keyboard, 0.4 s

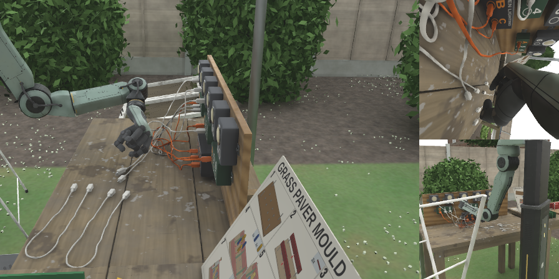R -264 542 1167, -52 62 -59, 77 4 -64, 15, tips 22 32 129, 23 81 130, 8 53 90, -13 48 80. Base. Camera 613, 1 38 92, 100 -3 0

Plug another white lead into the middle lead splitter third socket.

> a8 f25 s3 q3 x6 thumb 0 5 0 index 0 -5 0
